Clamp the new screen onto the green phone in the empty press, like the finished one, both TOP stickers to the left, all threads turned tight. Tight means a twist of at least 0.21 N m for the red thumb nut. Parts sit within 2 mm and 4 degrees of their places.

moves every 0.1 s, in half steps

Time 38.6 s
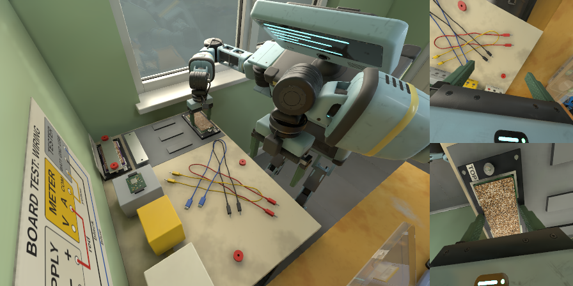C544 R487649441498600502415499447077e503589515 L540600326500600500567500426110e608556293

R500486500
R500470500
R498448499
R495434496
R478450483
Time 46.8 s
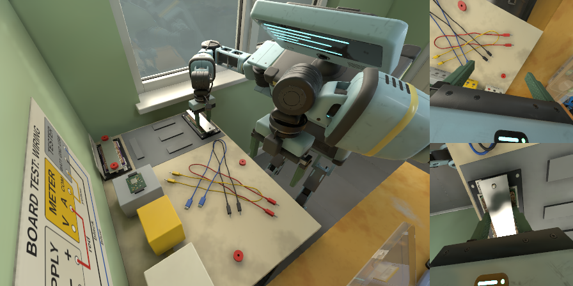C544 R490647435500600500416500445048e500591512 L540600326500600500567500426110e608556293

hold
hold
hold
R500500500500500500510
hold
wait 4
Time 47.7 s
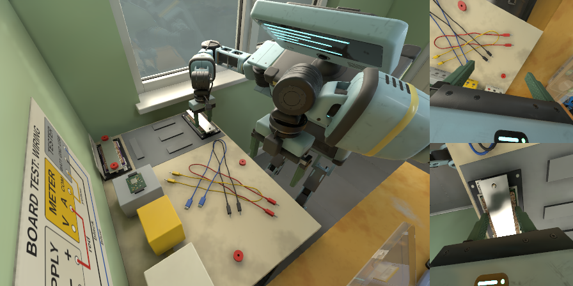C544 R490647435500600500416500445058e500591512 L540600326500600500567500426110e608556293

R500480500
R501462498
R504456493500496500500
R510462480501490498500
R523476453501476498500
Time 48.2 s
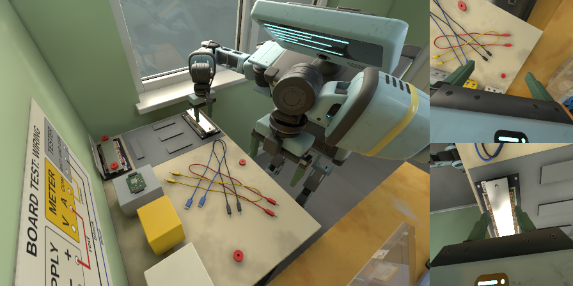C544 R491638433500600500418500442058e498591510 L540600326500600500567500426110e608556293

R537492428500464500500e439524425
R550500413500458500500e433528400
R559500405500456500500e433528379
R567502404500454500500e441528367
R573500405500452500500e453522360
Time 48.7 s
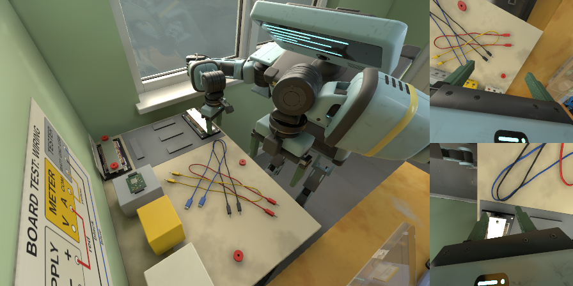C544 R505637410500600500446500416058e481599482 L540599326500600500567500426110e608556293

R580500412499452497500e468518358
R582502417499454497500e479496364
R582500423498454499500e494488364
R583498429498454499500e503480373
R575500441498460499500e510474394
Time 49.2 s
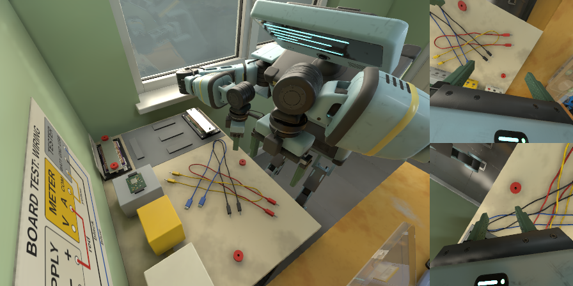C544 R525637390500600500483500401058e476598444 L540599326500600500567500426110e608556293

R558502455500468500500e510482419
R533510475501480498500
R516518490
R505512497498498499500
R500504500
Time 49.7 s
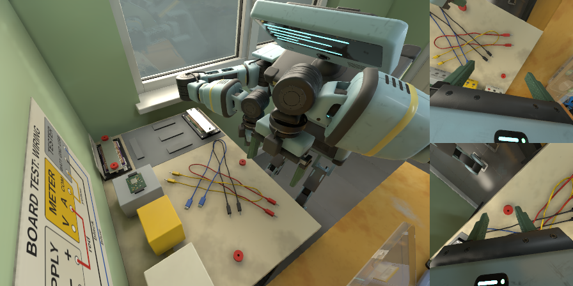C544 R536640381500600500504500400058e479597432 L539600326500600500567500426110e608556293

hold
hold
R500500500
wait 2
R492514493500500500483
R483532486500498500500
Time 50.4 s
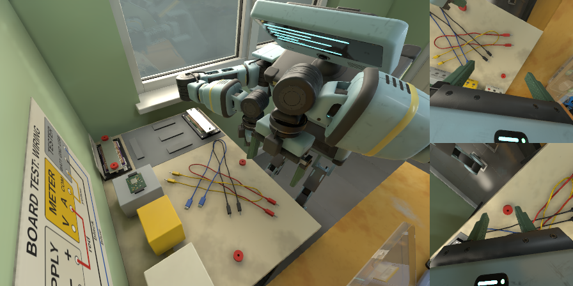C544 R536640381500600500504500400057e478598433 L540600326500600500567500426110e608556293

R478550483
R480560483
R486548490499500502500
R497528497
hold
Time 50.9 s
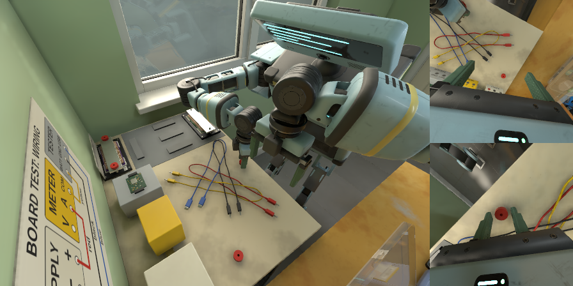C544 R531653378500600500505500400041e479605434 L540600326500600500567500426110e608556293

R500502500
hold
hold
R500500500
hold
hold
R500500500500500500475
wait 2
